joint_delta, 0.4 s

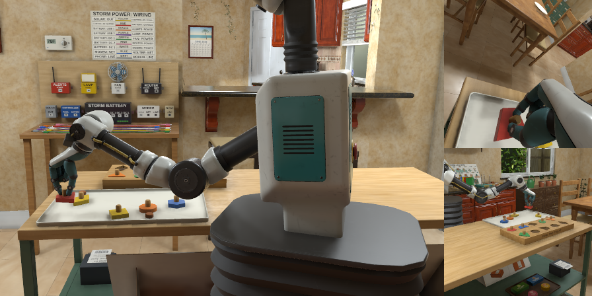R joints 54 -12 67 -11 -79 3, 692 -127 78, 1 0 -100, 100 3 1, 3, tips 15 33 124, 16 59 125, 7 43 71, -10 40 62, -21 39 56. Torso joints 283. Base. Camera -95 854 461, 30 -93 -21, -95 -31 2

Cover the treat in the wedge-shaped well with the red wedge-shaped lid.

R490617592605420467497t501515495i502485494m500500496r500501496l500501497 B500500500
